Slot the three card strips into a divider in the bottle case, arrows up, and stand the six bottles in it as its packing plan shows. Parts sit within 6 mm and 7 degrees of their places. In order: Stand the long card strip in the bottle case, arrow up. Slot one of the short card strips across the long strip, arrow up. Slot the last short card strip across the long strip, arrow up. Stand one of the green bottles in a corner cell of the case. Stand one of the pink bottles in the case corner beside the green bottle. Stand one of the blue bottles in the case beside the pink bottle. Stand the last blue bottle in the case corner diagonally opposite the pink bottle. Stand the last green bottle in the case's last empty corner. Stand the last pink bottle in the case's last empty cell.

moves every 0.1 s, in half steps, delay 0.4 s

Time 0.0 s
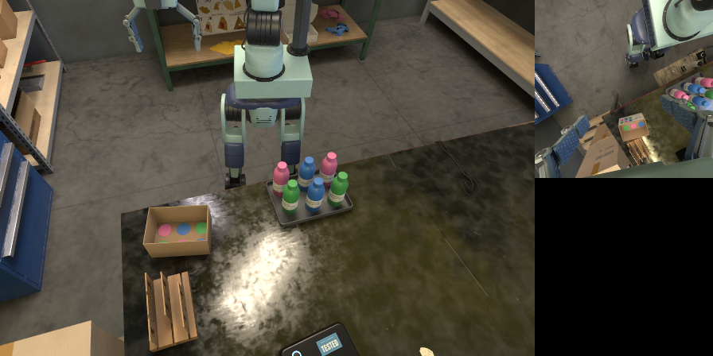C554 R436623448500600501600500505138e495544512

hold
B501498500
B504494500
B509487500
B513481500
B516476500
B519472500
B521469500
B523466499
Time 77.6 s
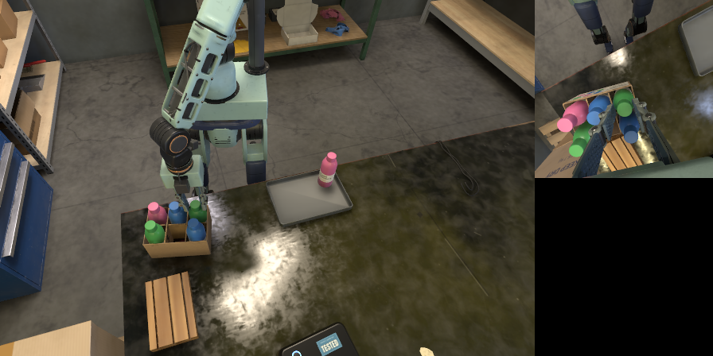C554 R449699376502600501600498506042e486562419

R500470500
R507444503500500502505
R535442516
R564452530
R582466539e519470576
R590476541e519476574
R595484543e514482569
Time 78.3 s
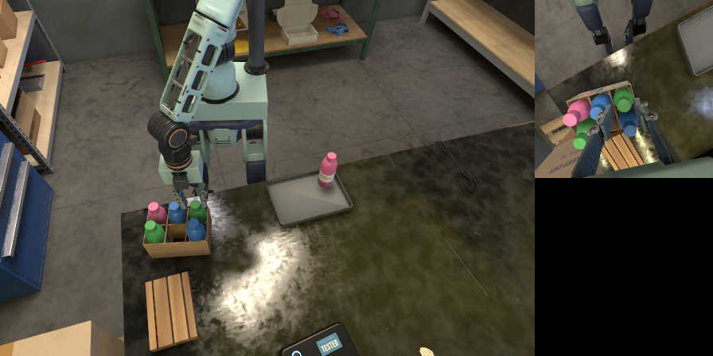C554 R450693376502600501600498506045e486559424

R597486542e509484565
R595488543e508488557
R595492543e507492552
R597494544e508494549
R597494544e511498543
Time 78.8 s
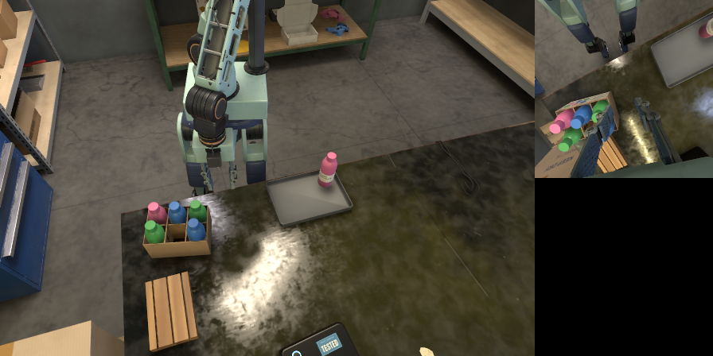C554 R472683386501600501600499506048e491551445

R597496544
R595498543
R597500542
R597500544e530512535
R595502543
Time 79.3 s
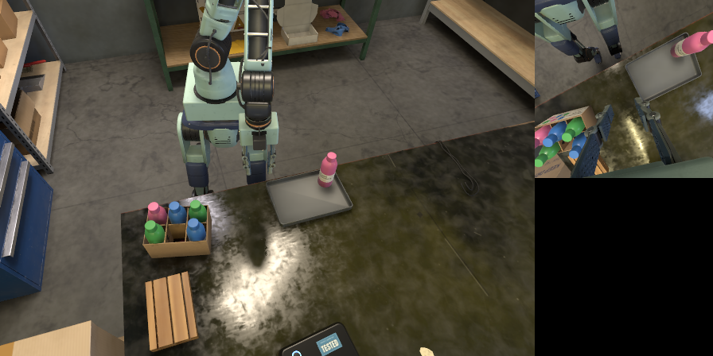C554 R498681397500600501600500506048e494549459

R595504543500500500500
R595506543
R595510545
R595516545e544530529
R588522538e547534526
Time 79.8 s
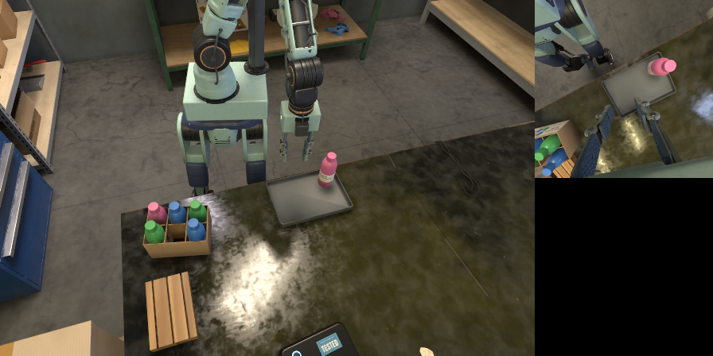C554 R524681409500600500600500506048e501552469

R562530528
R533534515
R513522504
hold
hold
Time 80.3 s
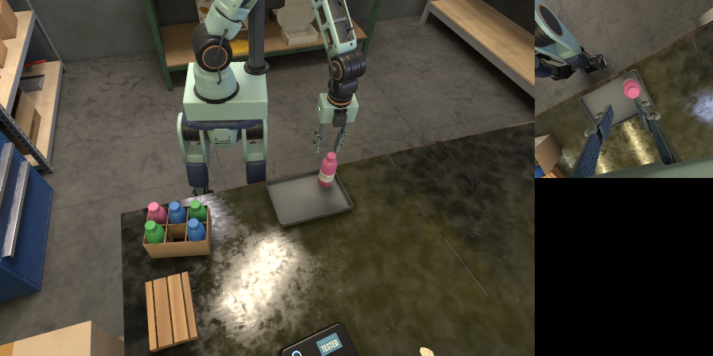C554 R550685420499600500600501506048e513560478

hold
R500522500
R500544500
R500544500
R500530500
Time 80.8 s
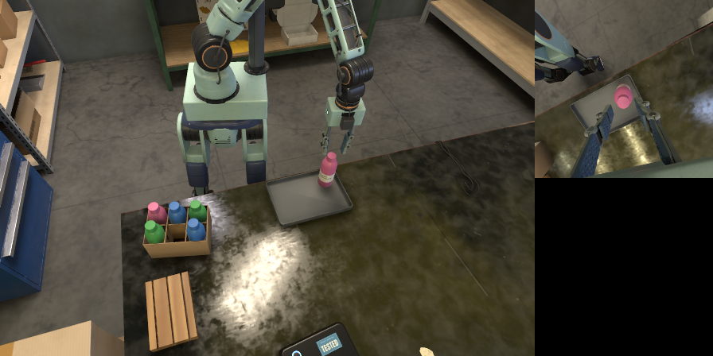C554 R555689422500600500600500506048e517563478

R500514500
hold
R500500500
R500500500500500500460
R500500500500500500460
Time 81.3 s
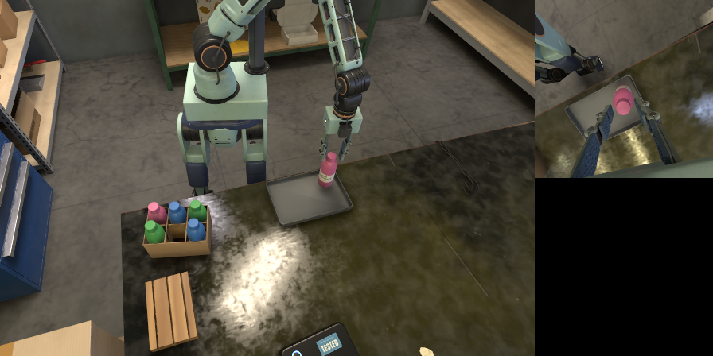C554 R555698422500600500600500506048e522566476

R500500500500500500460
R500500500500500500464
hold
hold
hold
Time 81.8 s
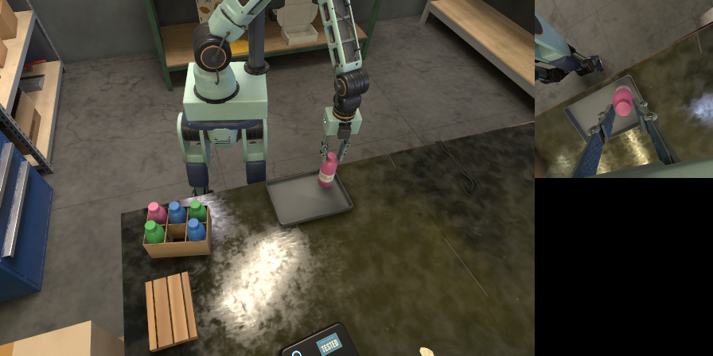C554 R555698422500600500600500506036e522567476

hold
R500464500
R495432497e462470517
R471418487e449460511
R447424473
R430436461
R422450457
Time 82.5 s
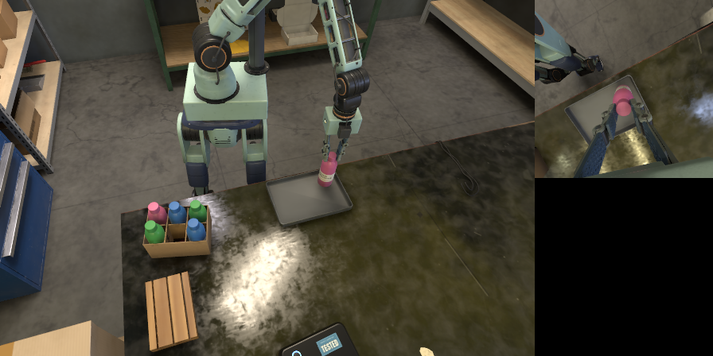C554 R555696422500600500600500506029e520565476

R413458454
R413464454e448474481
R413468454
R413470454
R408472451
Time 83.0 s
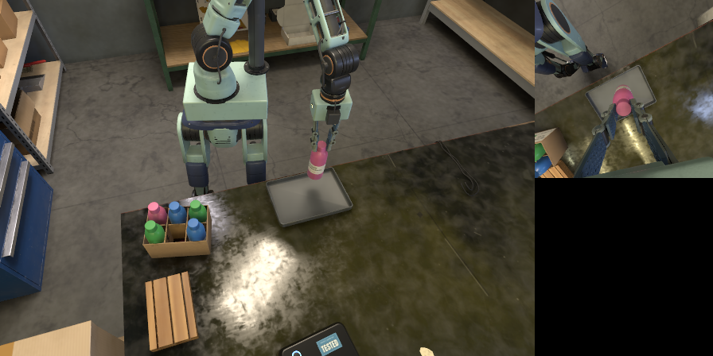C554 R540677414501600500600499506029e504553475

R410474451
R410474451e462488480
R411476452e469492483
R411478452e475494482
R410480451
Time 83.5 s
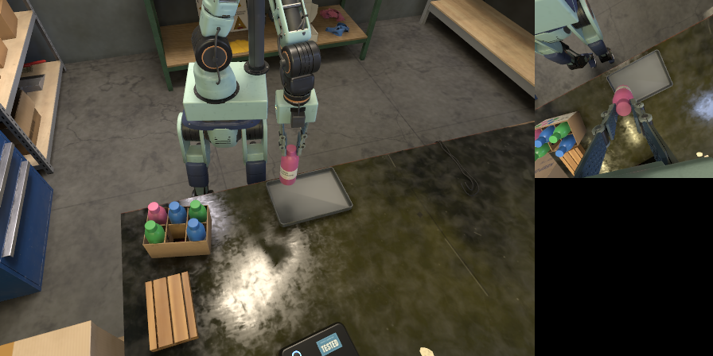C554 R516668402501600501600499506029e488547468

R408480451
R408480449
R410482451
R408484451
R408484451
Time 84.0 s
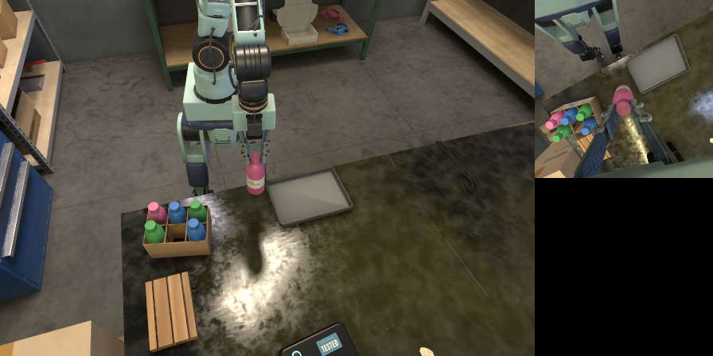C554 R491662389501600501600499506029e480545462

R408484449
R408486451496500503500e513518443
R406488451e508522438
R409490453
R411494454
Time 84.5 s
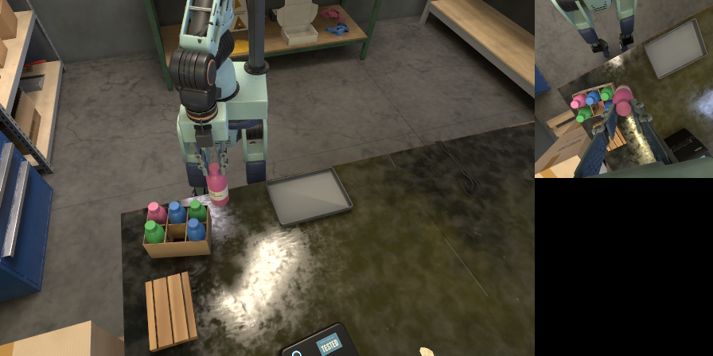C554 R465658376501600502600499506029e482547451

R435504466
R462514480
R485510493
hold
hold
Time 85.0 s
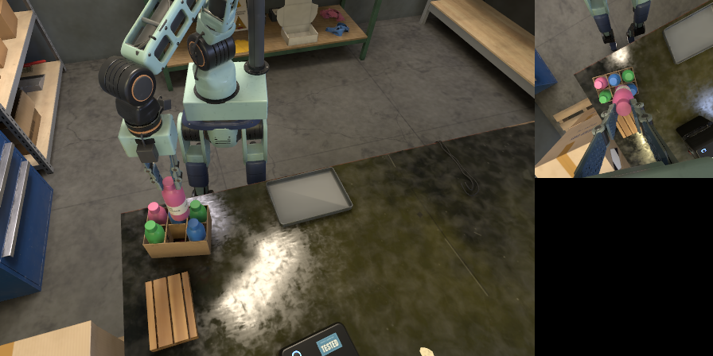C554 R440655363500600501600499506029e482553433

hold
hold
R502530498502500498500
R503562495504500497500
R503574495e511528458
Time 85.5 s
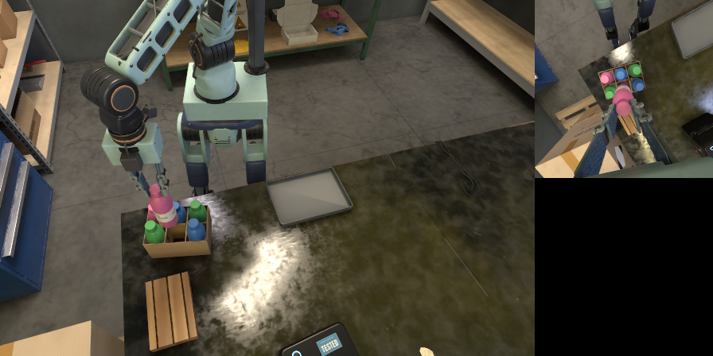C554 R435657360500600500600500506029e481555428

R502568500e510526464
R500554502
R500540500
R500546500
R500562500
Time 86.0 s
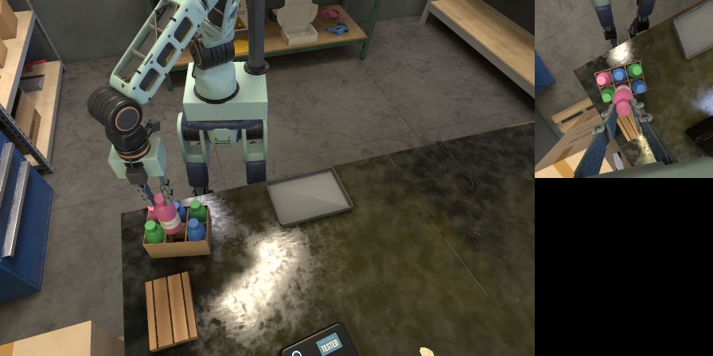C554 R436668359501600502600499506029e482559422

R500576500
R500578500e499536460
R500564502e500532465
R502542500500502500514e498520478
R502518500e498508490
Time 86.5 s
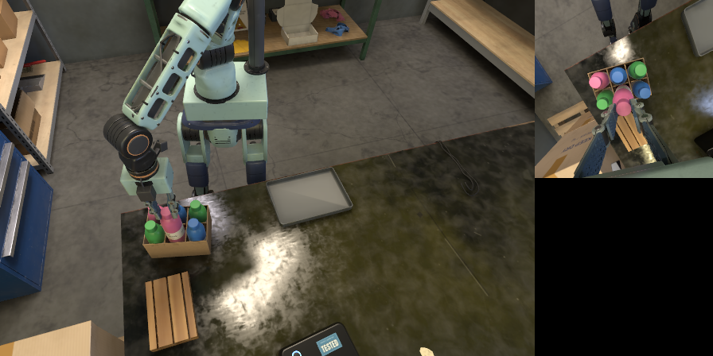C554 R436684360501600502600499506029e482565414

Re500502498
hold
hold
hold
R498474500
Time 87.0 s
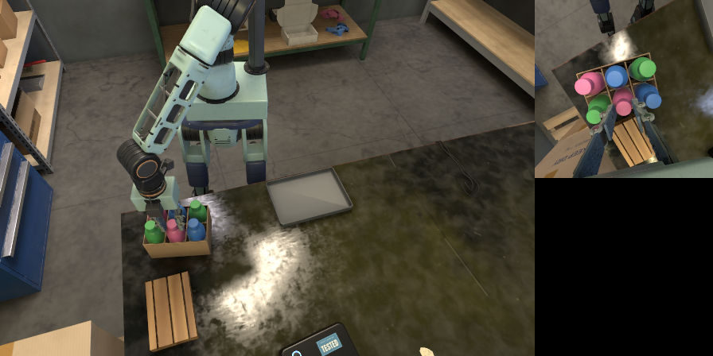C554 R436699360501600502600499506040e482571406

R498448502
R501430506e506468537
R504424511e508466545
R506426523e505460554
R506432537e502456560
R510438549e500454569
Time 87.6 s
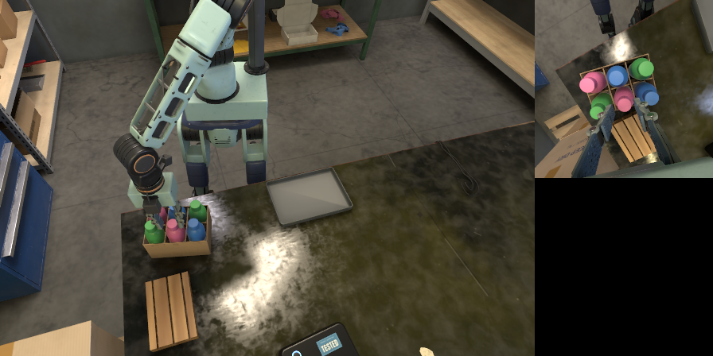C554 R436693360501600502600499506043e482568409

R513446555e494458574
R511454553e490462571
R507468543e489472557
R504484526e493486532
Re499496508
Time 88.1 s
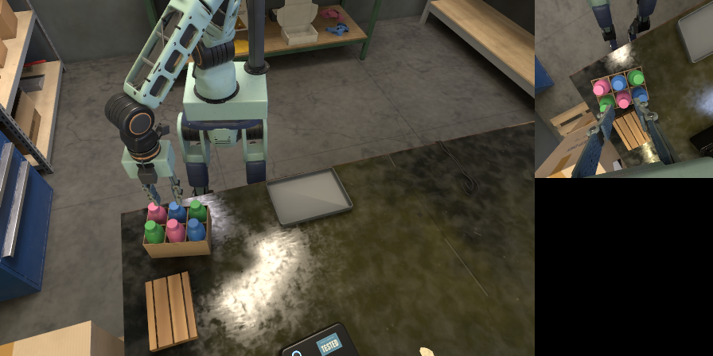C554 R438674367501600501600499506043e483557425

hold
R500500498
hold
hold
hold
